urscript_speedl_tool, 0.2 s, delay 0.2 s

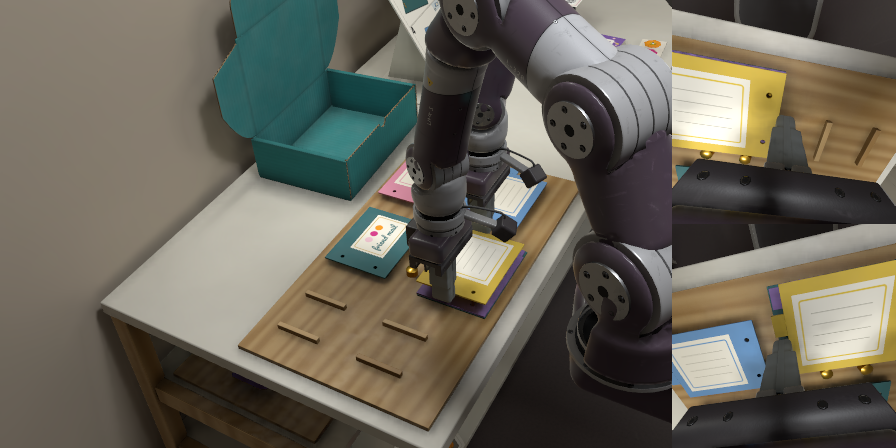R 134 815 961, 0 100 1, -54 1 -84, 0. L 60 816 823, 0 100 -3, -54 -2 -84, 0. Base. Camera 862, -7 63 77, 99 11 0

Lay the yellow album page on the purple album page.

speedl(in_tool([0.003, -0.001, 0.028, 0.00, 0.00, 0.00]), a=5) # right
rq_move(254) # right
speedl(in_tool([0.000, -0.003, 0.029, 0.00, 0.00, 0.00]), a=5) # left
rq_move(254) # left
set_base([0.000, 0.000, 0.00])
